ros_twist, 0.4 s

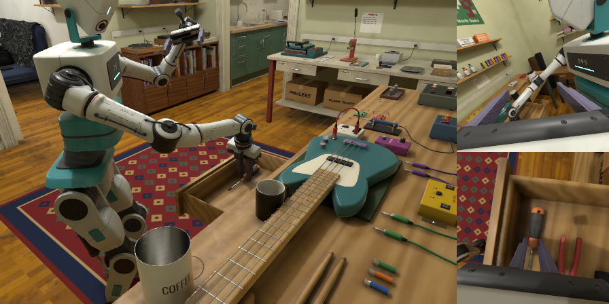R 611 -98 18, 10 19 -98, 70 -71 -7, 26. L 389 109 501, -14 -97 -21, -95 19 -24, 128. Camera 403 -1170 696, 11 88 -46, 99 -13 -1

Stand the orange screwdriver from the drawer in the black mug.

right_twist: {linear: {x: 0.002, y: -0.015, z: 0.177}, angular: {x: 0.05, y: -0.03, z: -0.03}}
right_gripper: {position: 0.000}
left_twist: {linear: {x: 0.000, y: 0.000, z: 0.000}, angular: {x: 0.00, y: 0.00, z: 0.00}}
left_gripper: {position: 0.128}
